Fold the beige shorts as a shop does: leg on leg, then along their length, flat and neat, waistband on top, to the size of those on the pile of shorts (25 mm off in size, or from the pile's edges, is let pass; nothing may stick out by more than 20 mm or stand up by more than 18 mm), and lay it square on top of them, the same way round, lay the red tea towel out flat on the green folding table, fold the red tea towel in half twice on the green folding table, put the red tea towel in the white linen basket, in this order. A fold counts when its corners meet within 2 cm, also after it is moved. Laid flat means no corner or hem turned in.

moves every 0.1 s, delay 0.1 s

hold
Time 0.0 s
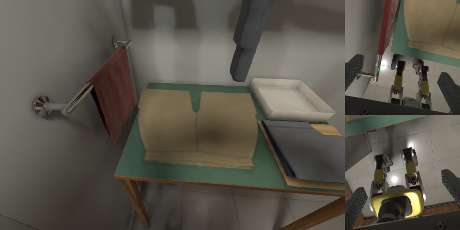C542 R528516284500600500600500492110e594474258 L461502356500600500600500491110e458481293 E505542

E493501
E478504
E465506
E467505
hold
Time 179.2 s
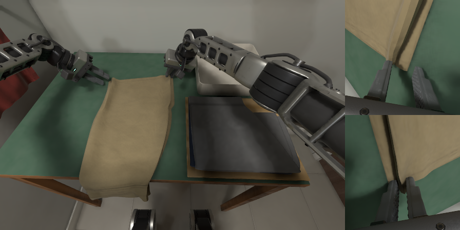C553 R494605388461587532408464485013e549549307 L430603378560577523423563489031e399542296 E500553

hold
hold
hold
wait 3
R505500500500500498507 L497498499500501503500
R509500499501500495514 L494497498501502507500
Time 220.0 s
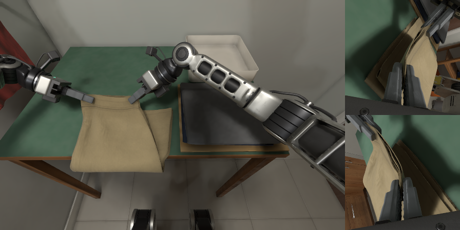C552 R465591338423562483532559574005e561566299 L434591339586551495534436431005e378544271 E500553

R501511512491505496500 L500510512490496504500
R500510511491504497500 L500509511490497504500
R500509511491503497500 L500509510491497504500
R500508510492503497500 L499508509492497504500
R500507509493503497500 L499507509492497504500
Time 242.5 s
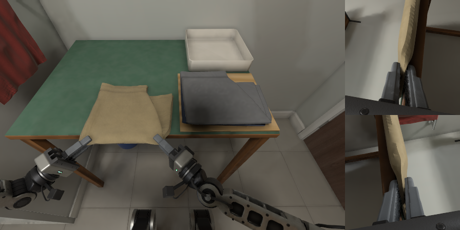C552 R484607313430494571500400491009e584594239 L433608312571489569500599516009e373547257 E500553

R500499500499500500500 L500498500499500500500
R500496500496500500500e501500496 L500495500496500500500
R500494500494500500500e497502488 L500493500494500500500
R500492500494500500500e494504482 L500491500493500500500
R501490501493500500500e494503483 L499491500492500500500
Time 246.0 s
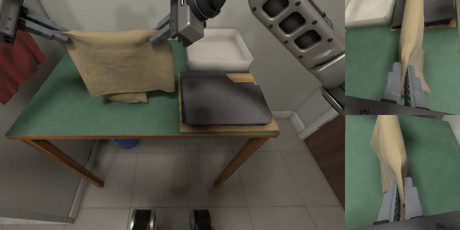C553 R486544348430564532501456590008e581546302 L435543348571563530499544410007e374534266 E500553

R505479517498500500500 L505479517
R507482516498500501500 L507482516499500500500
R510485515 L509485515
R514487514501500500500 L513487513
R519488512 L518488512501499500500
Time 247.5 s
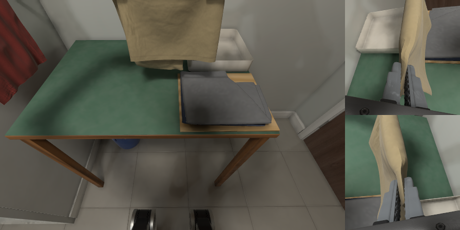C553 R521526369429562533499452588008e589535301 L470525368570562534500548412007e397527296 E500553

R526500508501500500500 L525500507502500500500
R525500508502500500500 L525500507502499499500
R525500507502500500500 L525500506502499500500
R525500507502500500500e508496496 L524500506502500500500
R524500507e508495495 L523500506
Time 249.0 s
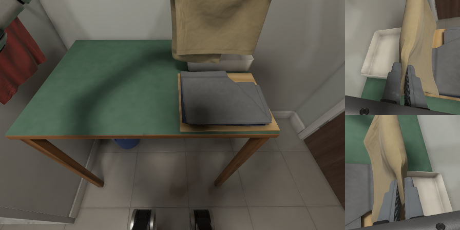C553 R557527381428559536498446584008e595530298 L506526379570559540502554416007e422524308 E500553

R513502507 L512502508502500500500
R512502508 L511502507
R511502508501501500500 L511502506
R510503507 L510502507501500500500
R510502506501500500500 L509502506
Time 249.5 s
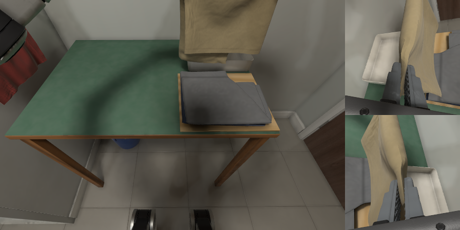C553 R564529385428558538499444583008e593527299 L512528383570559541502556417007e429523310 E500553

R508502506501500499500 L508502506501500500500
R508501506 L507501506
R506501504501500500500 L505500504
L502500501501499500500
hold
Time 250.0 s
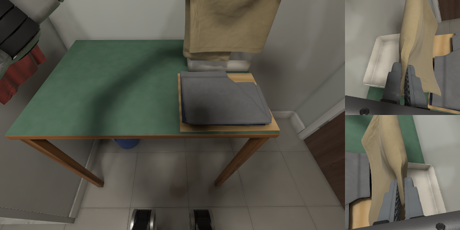C553 R567530388428558539498443582008e590523301 L516529386570558542502557418007e435523311 E500553

hold
hold
L500499500
hold
hold
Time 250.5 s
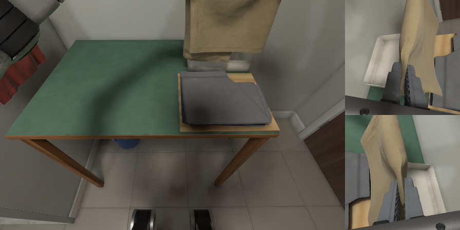C553 R567530388428558539498443582008e590523301 L516529386569558542502557418007e434523311 E500553

hold
hold
hold
R500502500 L499502500
R500505499499500500500 L499505499499500499500
R500507499 L499508499
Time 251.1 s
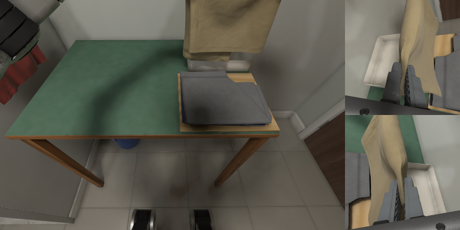C553 R567530388428558539498443582008e590523301 L516529386569558542502557418007e434523311 E500553

R500508498499500500500 L499508499499500500500
R500509498499500500500 L499509498
R499510498498500500500 L499510498499500500500
R499510497 L499510498498500500500
R500511496499500500500 L499510497
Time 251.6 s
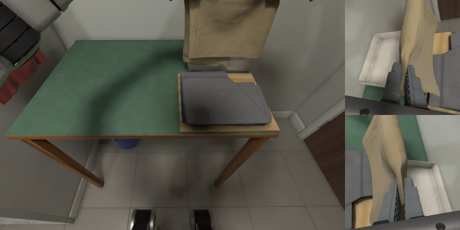C553 R567535387428559537498445584008e591527300 L516534385570559541502555417007e433526311 E500553

R500511496499500500500 L500511495499500500500
R500511495498500500500 L499512495498500500500
R500512494 L499512495
R500513493499500500500 L500513494499500500500
R500513492498500500500 L500514492499500500500
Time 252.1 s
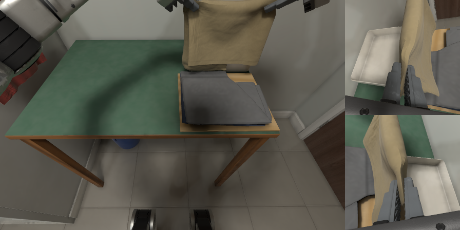C553 R567541385429560536498447585008e594533298 L516540383570560539502553415007e431529310 E500553

R500513490 L500513490498500500500
R501513489499500500500 L500513489
R501514488499500500500e513511488 L500513488499500500500
R501513487 L500513486
R500513485 L500513486
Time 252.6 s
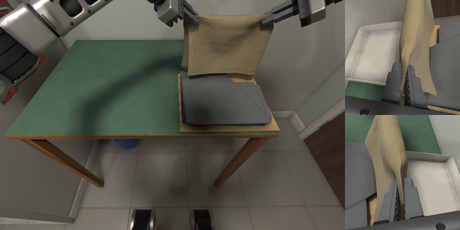C553 R567549379429561534498449586008e599540293 L516548377570561538502551414007e426534309 E500553

R500512485 L500512486
R501511485 L500511485
R501510483 L500510483
R500510482 L500510482
R500510481 L500510481501500500500
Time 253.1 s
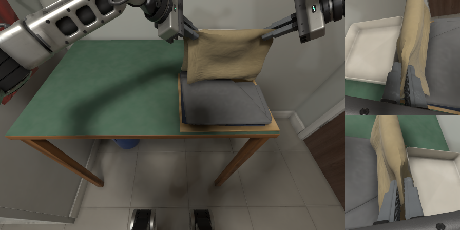C553 R567556371429561534498449586008e606547284 L516554369570561538502551414007e421538307 E500553

R500509481501499500500 L500510481e487503495
R500509481502500500500 L500510481501500500500
R500510481502500500500 L500510481502500500500
R501511482 L500511482
R501512483502499500500 L500512483502501500500
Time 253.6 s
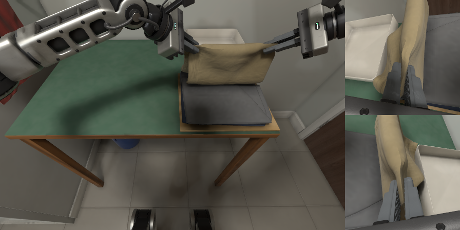C553 R567561361429560536498447585008e613551273 L516560359570560539502553415007e415540305 E500553

R500513484503500500500 L500513484503500500500
R500513483503500501500 L500514483503500500500
R501513484503500501500e510498478 L500513484503500500500
R501513485504500500500e510496478 L500513485504500500500
R500514485505500500500e508498479 L500513485504500500500
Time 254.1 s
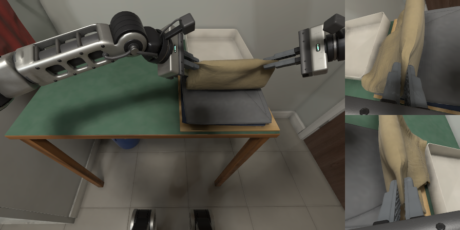C553 R567568352428558539499443582008e618552261 L516567350570558542502557418007e411546302 E500553

R500514485505500500500e508497479 L500514485504500500500e496518491
R501513486504500500500e507494480 L500514486505500500500e498524490
R501512486504499500500 L500513486505500500500e500527488
R500512487505499500500 L500512486505500500500e501528486
R500512487506500500500 L500512487506500501500e502528485
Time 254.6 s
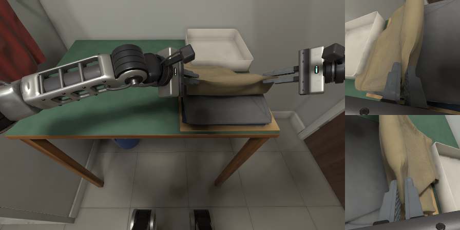C553 R567575344428555543498437577008e623550250 L516574342570554546502564423007e409556297 E500553

R500512487506500500500 L500512487506500500500e502527484
R501512488506500500500 L500512488506500500500e502526482
R501511489506500500500 L500511489506500500500e503526481
R500511489506500501500 L500511489506500500500e504525480
R500510490505500501500 L500510489506500500500e504524479
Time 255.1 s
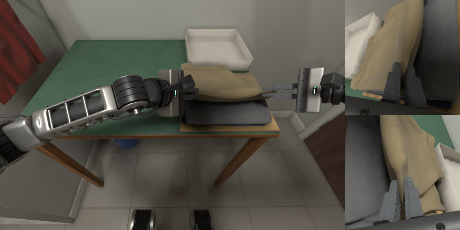C552 R567582337428550549498428570008e625546241 L516581335570549552502571430007e410571288 E500553

R500510491505500500500 L500509490506500500500e505523478
R500510491506500500500 L501510491506500500500e507524475
R500509492506500500500 L502509492506500500500e512528469
R500508493506499500500 L504505491507501500500e527539453
R500508493506500501500 L500507493506500500500e541544436
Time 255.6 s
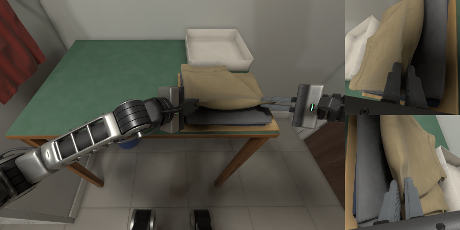C553 R567587332428544554499421562008e624548234 L517586330570543557502579438007e414585274 E500553

R500507494506500501500 L498509495505499500500e545535436
R500506494505500500500 L497509495505499501500e540522445
R500506496505500500500 L498508496505499501500e529512460
R500505496504500500500 L499506496505500500500e517506473
L500503498503500500500e508502486
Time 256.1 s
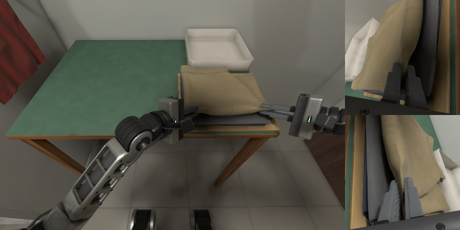C552 R567591329428537558499415553008e621556228 L516590327569538561501584446007e434600245 E500553

R500501499501500500500
hold
L500500499
hold
hold
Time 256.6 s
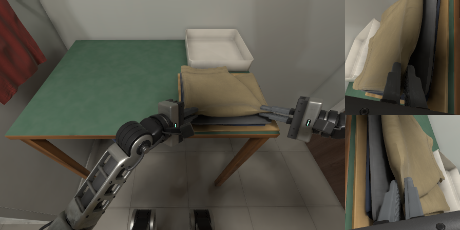C553 R567592329428536559499414552008e620557227 L516591326569536562501586449007e436601242 E500553

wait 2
R500500499501500500500 L500501499501500500500
R500501498502500500500 L500502498502500500500e503501493
R500503497503500500500 L500503496503500500500e505501488
R500503496503500500500 L500502496503500500500e505501488
R500502497502500500500 Le503500492
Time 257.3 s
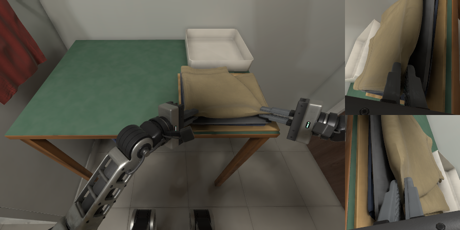C553 R567593328428534560499413549008e619559225 L516592325569535563501587451007e437601239 E500553

R500502497502500500500
hold
hold
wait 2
R500498501500500500512 L500499501500500500513
R500497502 L499497501
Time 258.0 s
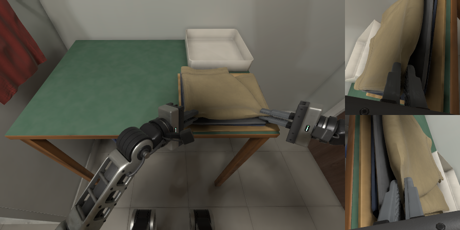C553 R567594327428533561499412547008e618561224 L516592325569534563501587452007e437601237 E500553

hold
R500499500 L500499501
hold
hold
hold
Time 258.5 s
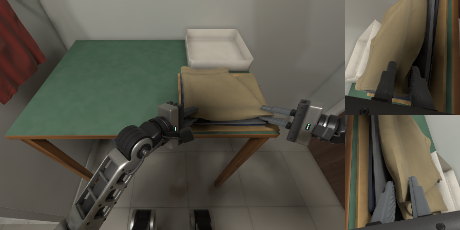C552 R567593327428533561499412547020e618561224 L516592325569534563501587452020e438601238 E500553

hold
R503498498500500500507 L497498498500500500507
R506496497500500500515 L493496496500500500515
R509495495 L491495494
R511496494500500500503 L490497493
R512498492e500496491 L488498491
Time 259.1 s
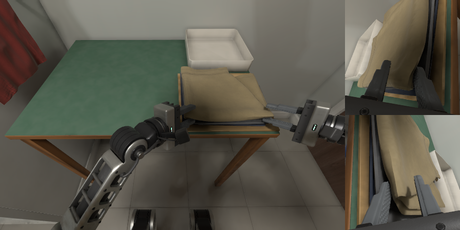C553 R570591326428533561499412547038e618560222 L513590323569534563501587452035e436601236 E500553

R513499490 L487498490501500500505
R513499490 L488499489
R512498491e495505489 L489498489500500500500
R511495492e494506490 L490495491
R509493493500500500503e495504491 L492492493
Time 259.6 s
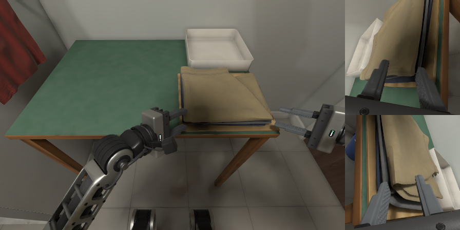C553 R577590321428533561499412547038e617559216 L507589318569534564501588452040e430600231 E500553

R506492494 L494492494
R505492496 L495493495
R503495498 L497495498
hold
hold
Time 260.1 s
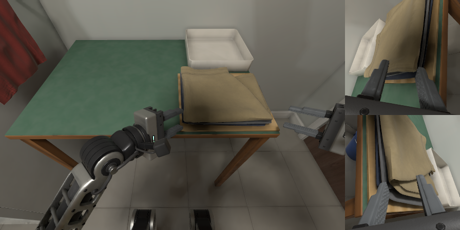C552 R580587318428533561499412547041e616560213 L504585316569534564501588452040e427599229 E500553

hold
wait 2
R499494500500500500497 L494500501
R499488501500500500496 L488500502
R499484501 L483500503
R499482501 L481500503e477494502
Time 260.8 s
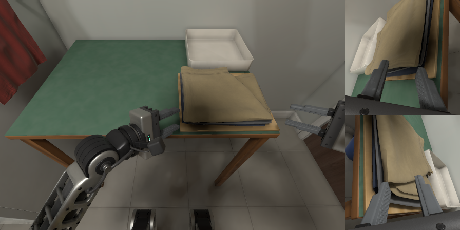C552 R579583319428533561499412547037e616559213 L500585316569534563501588452040e425599229 E500553

R498480501 L480500503
R498480502500500500496e505491502 L480500504
R499483501e504492502 L482500503
R499487501e502495501 L486500502
R499492500e501498501 L492500501
